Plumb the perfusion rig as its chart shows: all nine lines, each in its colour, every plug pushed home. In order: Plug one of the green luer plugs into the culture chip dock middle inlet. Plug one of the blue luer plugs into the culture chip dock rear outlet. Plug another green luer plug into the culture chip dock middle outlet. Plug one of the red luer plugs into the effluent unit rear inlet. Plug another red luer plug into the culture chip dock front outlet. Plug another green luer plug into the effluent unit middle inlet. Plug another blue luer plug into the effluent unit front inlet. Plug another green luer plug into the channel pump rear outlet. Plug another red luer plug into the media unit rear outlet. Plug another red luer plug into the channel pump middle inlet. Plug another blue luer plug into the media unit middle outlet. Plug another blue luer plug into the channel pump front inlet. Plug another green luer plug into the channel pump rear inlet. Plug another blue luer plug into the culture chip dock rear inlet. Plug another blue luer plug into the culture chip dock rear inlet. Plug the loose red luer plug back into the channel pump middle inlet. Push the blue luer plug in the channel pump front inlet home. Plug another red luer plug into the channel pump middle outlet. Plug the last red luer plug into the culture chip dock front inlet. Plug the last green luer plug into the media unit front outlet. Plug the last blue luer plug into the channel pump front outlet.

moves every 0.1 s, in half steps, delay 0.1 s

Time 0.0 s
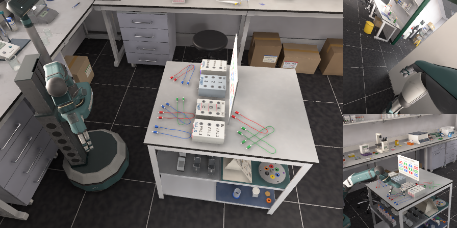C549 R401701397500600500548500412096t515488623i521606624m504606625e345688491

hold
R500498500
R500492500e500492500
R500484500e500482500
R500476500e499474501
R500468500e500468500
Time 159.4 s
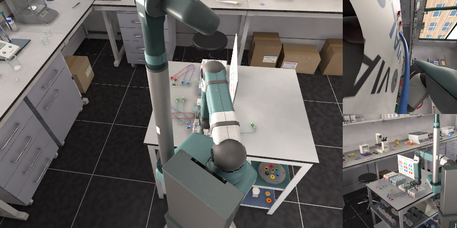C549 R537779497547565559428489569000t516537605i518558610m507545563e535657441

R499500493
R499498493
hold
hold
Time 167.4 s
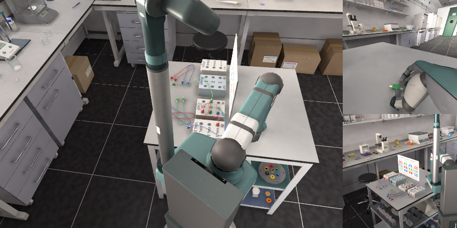C549 R609789473484575565597501523013t517527606i517567608m506543574e588663428

hold
hold
Rt501505500i501495500
hold
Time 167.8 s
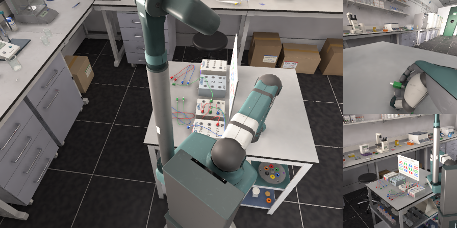C549 R609791474484574565597501523013t517527606i517567608m506543574e588665428

Ri500495500
Rt500502500i500495500
Ri500495500
Rt500502500i501495500
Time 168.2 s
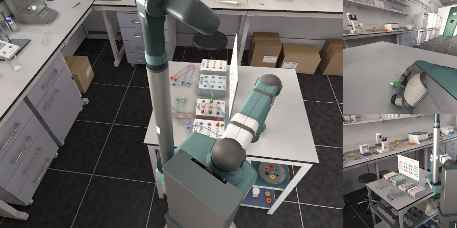C549 R609790474484574565597501523005t518532606i518561608m506543574e588665428

Rt500503500i501495500
Rt500502499i500497499
Rt501509496i502491495m500500497
Rt502515491i503485490
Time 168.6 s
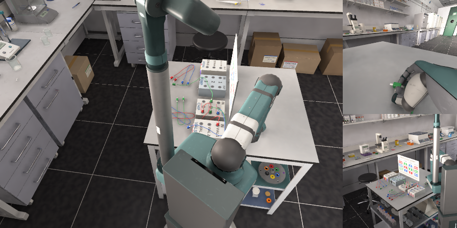C549 R609790474484574565597501523002t517533607i519557608m506543574e588665428

Rt502517490i503484489m500500497
Rt502517490i503483489m500500497
Rm500500497
Rm500500497
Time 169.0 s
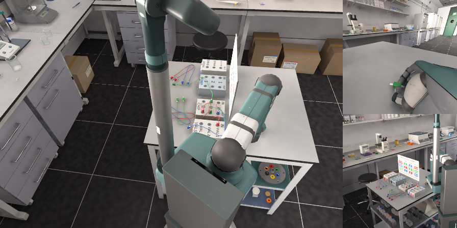C549 R609790474484574565597501523001t518534606i519557608m506543570e588665428

Rm500500497
R500500500
R500492500m500500497
R500480500499498496500
R496462499496492490500
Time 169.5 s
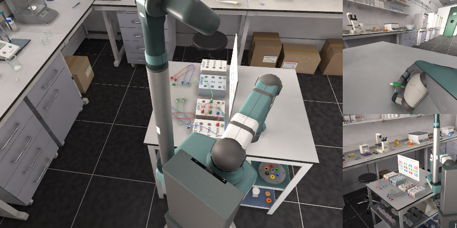C549 R609790474484575565597501523001t518534607i518557609m506544566e588665428

R490450493492486486500m500501498
R479448484488480479500
R468454476485476476500
R461462468486474474500
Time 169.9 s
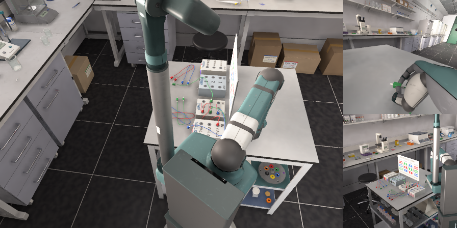C549 R607781472486579559594492532001t518534607i518557609m506544563e587655427

R458464468486474474500
R457466467486474474500
R457466467486474474500
R455468466486474474500
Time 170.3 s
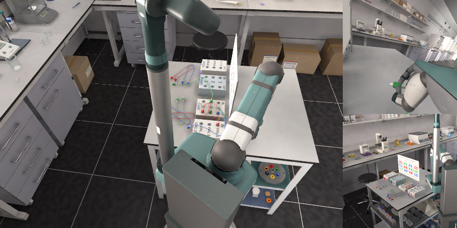C549 R600773464493587548584479550001t518534607i518557609m506545563e584647426

R455466466486474474500
R457466467486474474500
R457468467486474474500
R457470470486474474500
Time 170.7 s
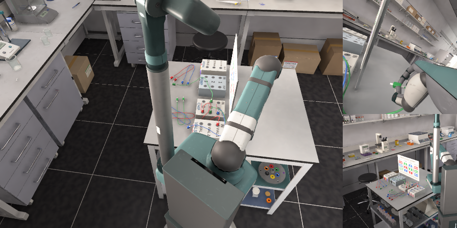C549 R591766456502592539568471567001t518534607i518557609m506545563e579640425

R458470474488474476500
R458474485489472474500
R458478497490470476500
R457482511492470477500
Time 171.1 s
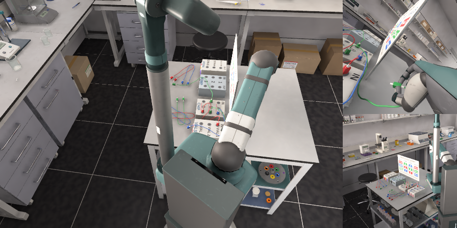C549 R583760451512594532548466581001t518534607i518557609m506545563e574634424

R454486522490470479500
R454488528493468479500
R453490529493468479500
R450490526493468479500
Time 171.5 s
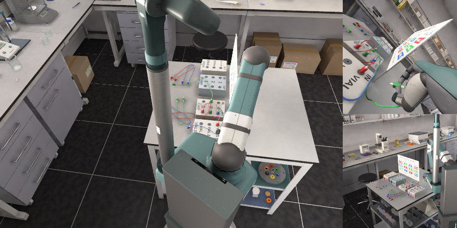C549 R575757454522593530522466591001t518534607i518557609m506545563e566630425

R450488523495468477500
R449488519495468477500
R447490518496468479500
R447496515497468477500
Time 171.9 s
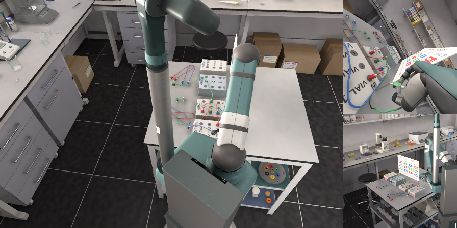C549 R565755459530590532495468595001t518534607i518557609m506545563e557627426

R450502509499468476500
R453508507499470476500
R455514502497470475500
R457516508497470475500
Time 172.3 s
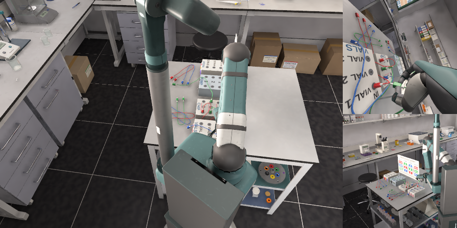C549 R555754461538585538469473591001t518534607i518557609m506545563e550628428

R460516516500472475500
R461518526500472475500
R464522532502472473500
R471530528500476475500
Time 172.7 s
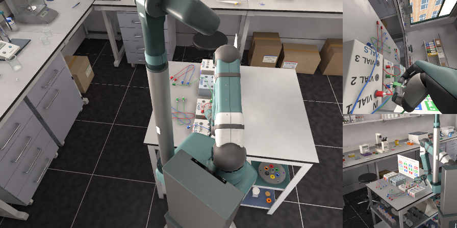C549 R548758465545577546447482583001t518534607i518557609m506545563e543633432

R480536520502480479500
R489532508500488486500
R496524501502494493500
R499512499
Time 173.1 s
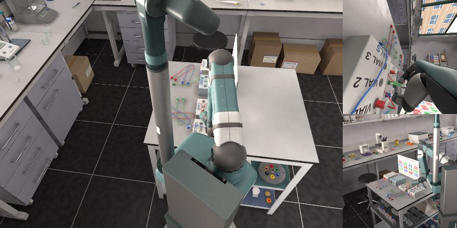C549 R544764469549569553433491574001t518534607i518557609m506545563e539640436

hold
hold
R500500500
R500502500
R500508500499498499500
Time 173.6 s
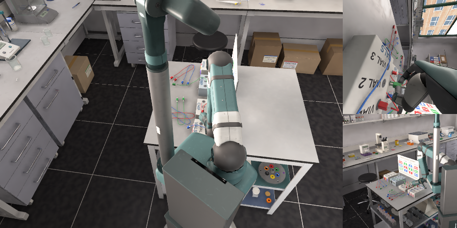C549 R543766469549568554433491573001t518534607i518557609m506545563e539642437

R500514497497498497500
R500518497497498497500
R500518497497498497500
R500514500
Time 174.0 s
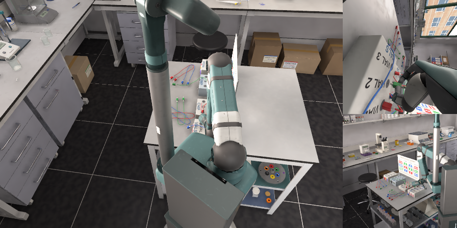C549 R543769469550568554432493573001t518534607i518557609m506545563e539644438

R500510500
hold
hold
R500502500
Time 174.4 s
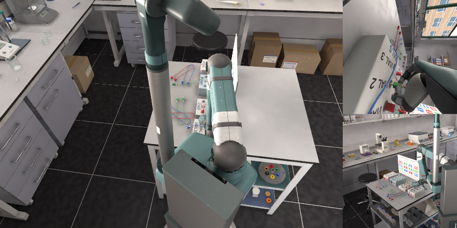C549 R543770469550568553431494572001t518534607i518557609m506545563e539646438

R500504500
R500504497
R500504494
R500504494
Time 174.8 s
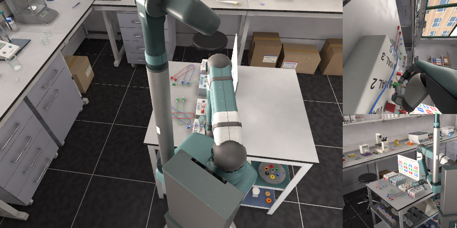C549 R543771469550568553431494572001t518534607i518557609m506545563e539647438

R500506494
R500506497501498499500
R501508499503498497500
hold
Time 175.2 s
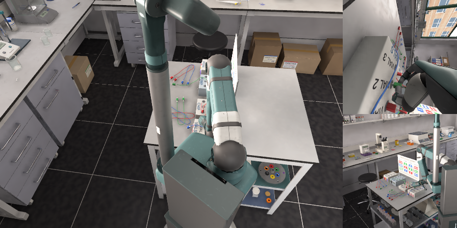C549 R543771468550567554431494572001t517535606i518557609m506545563e539647439

R501508499
hold
hold
R501510499
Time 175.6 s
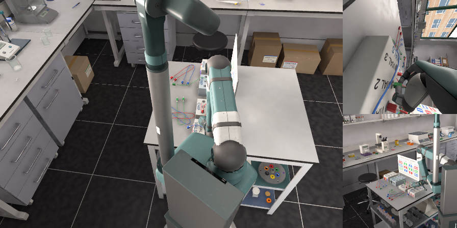C549 R543771468550567555430493572001t517535606i518557609m506545563e539649439

R503512497
R503514497499500499500
R504516499
R503516497
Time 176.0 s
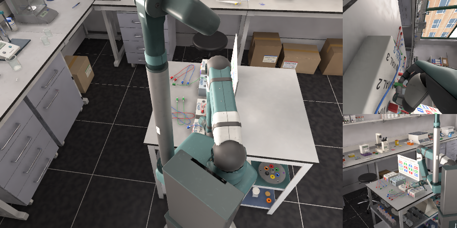C549 R543772468551566555430494572001t516535606i518557609m506545563e539649439

R503512497
R503510497
hold
R501504499
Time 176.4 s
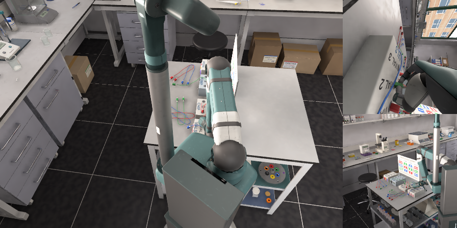C549 R543773468551566555430494572001t516535606i518557609m506545563e539651440

R501500499
R500498500
hold
hold
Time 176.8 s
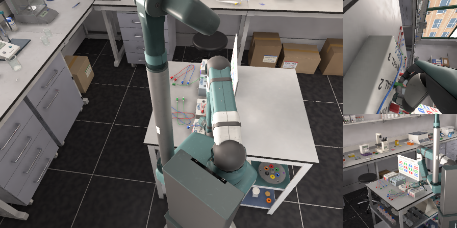C549 R543773468551567555430494572001t517535606i518557609m506545563e539650440

hold
R501502499
R501504499t502512494i503486491
Rt501504498i501495497
Rt500499500i500501500
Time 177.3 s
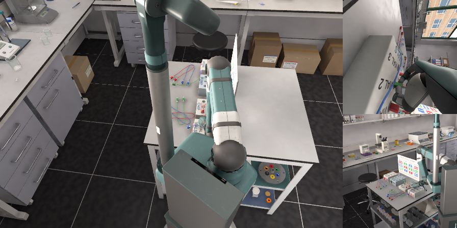C549 R543773468551566555430494572001t517535606i518557609m506545563e539650440

Rt500496501i499503500
Rt500494502i499505500
R500502500t500493501i499508499m500499505
Rt500498500i499505499m500500506
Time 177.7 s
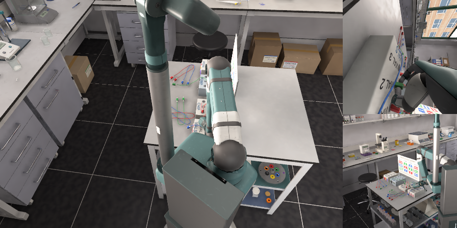C549 R544773468551567555430494572008t517530607i518562609m506544563e539651440

Rt501500499i500502499m500500506
Rm500500506
Ri500499500m500499505
hold
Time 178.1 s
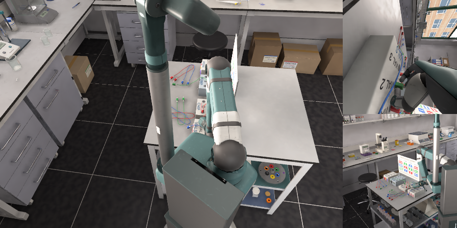C549 R544773468551567555430494572011t518529606i517565608m506544572e539651440

Rm500500502
hold
Rt499494500i499506500
R497496497t498485504i498516504m500501501
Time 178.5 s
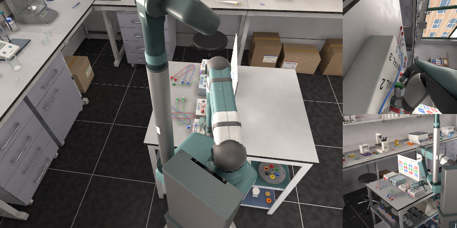C549 R543773468551567555430494572010t518529606i517565608m506543574e539651440

R493490493500498500500i498515504
R487480487500496500500t499490503
R485472481500496500500t499496501
R482468479500494500500t499498501
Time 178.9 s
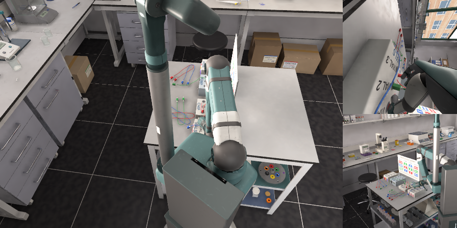C549 R542771466550567556429494570034t516514610i515581612m506544575e538649439

R479464479
R478458480498498507500
R476452484494502514500
R475448491490508521500
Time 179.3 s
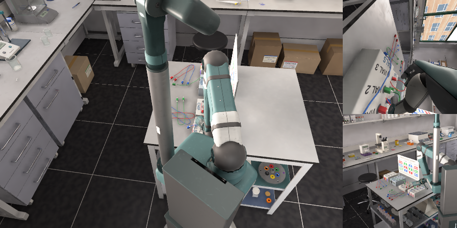C549 R536761462545570555428492569035t515512611i515581612m506544575e534638434

R472448500487512527500
R467454510485514531500
R463458514485514531500t501505495i501495495
R457466511483514531500t502512495i502489495
